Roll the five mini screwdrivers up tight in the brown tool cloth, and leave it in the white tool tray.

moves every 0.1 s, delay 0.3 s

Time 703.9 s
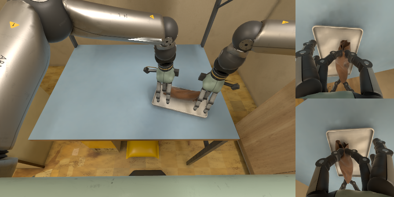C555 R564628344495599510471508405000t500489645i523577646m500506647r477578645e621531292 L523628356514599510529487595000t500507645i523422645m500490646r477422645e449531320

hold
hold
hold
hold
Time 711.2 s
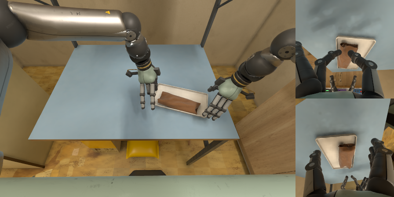C555 R569624334473596506471498404126t500425645i523574647m500573647r477574646e635538273 L507624348529595492529500596015t500517645i523398630m500484647r477397629e422533320

R485497532503501494500
R485497532503500494500e471490530
R485498531502500494500e468491530
R483499529501501494500e466494529
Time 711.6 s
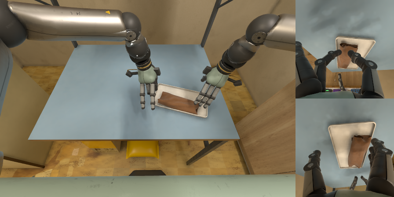C555 R563623349482598508470502405126t500425645i523574647m500573647r477574646e625533288 L508625347529595492529500596015t500517645i523398630m500484647r477397629e423533320

R480501526500501494500e462496529
R478502523500500494500
R477503522499500494500
R477505522499501494500
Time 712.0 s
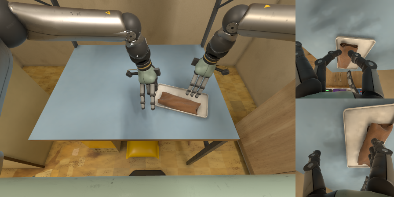C555 R557624362490599510470506405126t500425645i523574647m500573647r477574646e612530300 L508625347529595492529500596015t500517645i523398630m500484647r477397629e423533320

R480506519499501494500
R485508513499500496500
R492511507500500498500
R497512503
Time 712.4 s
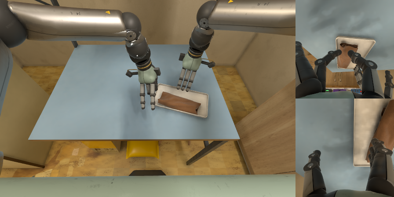C555 R548626373499600507470507405126t500425645i523574647m500573647r477574646e595529311 L508625347529595492529500596015t500517645i523398630m500484647r477397629e423533320

R499513501
R499513500
R499510499
R499504499
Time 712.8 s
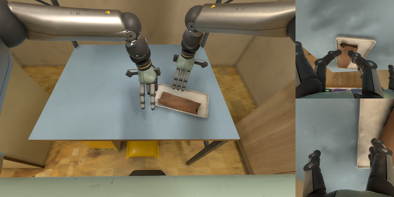C555 R545630376502600507470507405126t500425645i523574647m500573647r477574646e586532316 L508625347529595492529500596015t500517645i523398630m500484647r477397629e423533319

hold
hold
R500499499
hold
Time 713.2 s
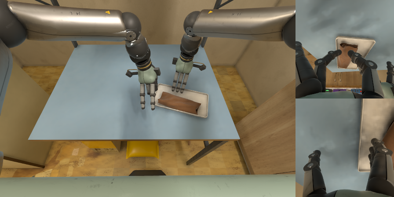C555 R544634376502600507470507405126t500425645i523574647m500573647r477574646e586535317 L508625347529595492529500596015t500517645i523398630m500484647r477397629e423533320

hold
R500499499
R501499499
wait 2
R499499499
R499500499
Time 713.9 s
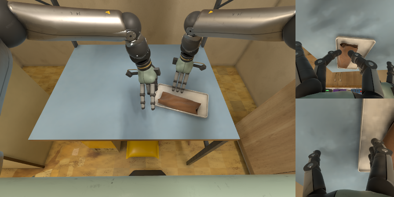C555 R545635376502600507470507405126t500425645i523574647m500573647r477574646e586535317 L508625347529595492529500596015t500517645i523398630m500484647r477397629e423533320

R499501499
R499502499
R499503498
R500503498
R500503498
R499503498
